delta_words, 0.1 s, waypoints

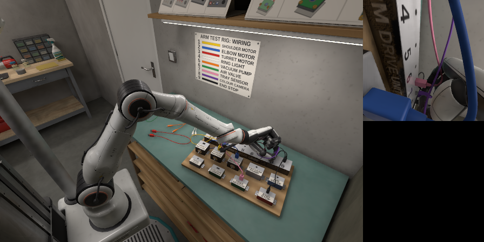R 402 659 567, 71 50 -49, 58 -3 82, 0, tips 24 53 154, 26 81 158, 9 65 88, -14 62 79, -31 60 71. Base. Camera 731, -4 60 80, 100 7 0

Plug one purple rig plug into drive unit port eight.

R left 3 down 4 tipaway 0t504520489i504478486m500499501r499500500l500501500 B500500500
